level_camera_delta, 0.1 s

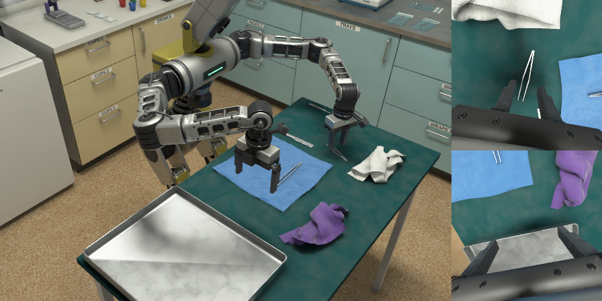R 90 821 925, 0 100 0, 76 0 -65, 110. L 405 957 1270, 0 100 0, -89 0 -46, 40. Base. Camera 1003, 0 62 79, 100 -1 0

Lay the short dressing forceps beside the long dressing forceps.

R500500500 L504512503500500500500 B500500500
